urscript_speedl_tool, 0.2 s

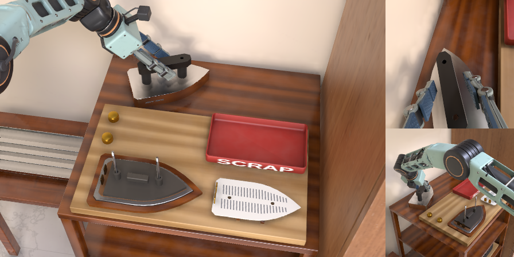R -64 907 910, 59 79 15, 25 0 -97, 54. Base. Camera 1751, 0 79 62, 100 -1 0

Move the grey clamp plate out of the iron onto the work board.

speedl(in_tool([0.011, 0.000, -0.055, 0.00, 0.00, 0.00]), a=5)
rq_move(155)
set_base([0.000, 0.000, 0.00])
